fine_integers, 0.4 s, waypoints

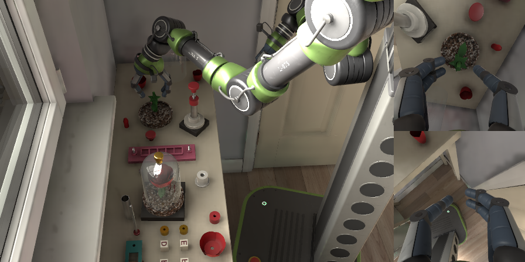R 261 -335 830, 42 -13 -90, -30 -95 0, 22, tips 0 -20 145, 12 19 147, -12 19 147. L 568 -75 850, -3 0 -100, 92 40 -3, 52, tips 0 35 145, 12 -34 147, -12 -34 147. Base. Camera 181 893 1795, 16 -65 -74, -97 -24 -1
26093,-33544,83027,29624,-4585,6891,2239,0,-2032,14541,1151,1899,14668,-1152,1936,14666,56824,-7535,85040,-17019,-26072,227,5168,0,3501,14545,1152,-3397,14651,-1151,-3355,14684,0,0,0

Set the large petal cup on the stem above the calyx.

26065,-33512,83049,29622,-4585,6894,2253,0,-1987,14534,1152,1909,14663,-1152,1946,14661,48142,3299,93874,-14409,-27424,98,7786,0,4811,14536,1151,-4691,14638,-1152,-4696,14673,-4,-3,2
